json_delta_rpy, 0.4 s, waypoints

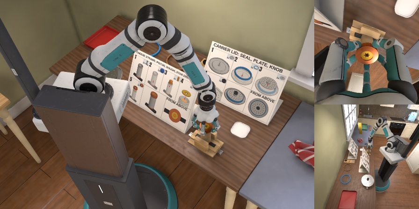R 177 -440 151, -1 0 -100, -86 -51 1, 56, tips 0 -36 147, 35 -11 147, 22 29 148, -21 29 147, -33 -11 147. Base. Camera -732 -573 1483, 58 23 -78, 26 -96 -9

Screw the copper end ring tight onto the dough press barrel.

{"arm": {"position": {"x": 0.0, "y": -0.1, "z": -1.0}, "rotation": {"roll": -0.1, "pitch": -0.5, "yaw": -11.5}, "grip": 0.25, "thumb": {"thumb_x": 0.0, "thumb_y": 13.7, "thumb_z": -5.3}, "index": {"index_x": -17.0, "index_y": 6.0, "index_z": -7.0}, "middle": {"middle_x": -10.3, "middle_y": -13.3, "middle_z": -7.4}, "ring": {"ring_x": 9.0, "ring_y": -12.2, "ring_z": -6.5}, "little": {"little_x": 15.2, "little_y": 5.1, "little_z": -6.5}}, "base": {"forward": 0.5, "left": 0.4, "turn_left": 0.0}}
